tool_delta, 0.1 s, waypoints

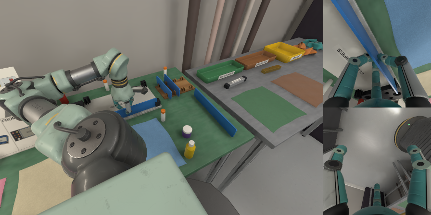R 467 278 -440, 0 100 0, -47 0 88, 142, tips 0 -82 147, 71 41 147, -71 41 147. L -158 482 464, 0 100 0, 50 0 -87, 0, tips 0 8 144, 6 -6 144, -3 -7 145. Base. Head 62 45. Camera 526, 0 70 71, 100 0 0

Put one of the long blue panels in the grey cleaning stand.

R500502499500500500500 L500500501499498500500t500501500i500499500m500499500 B500500500
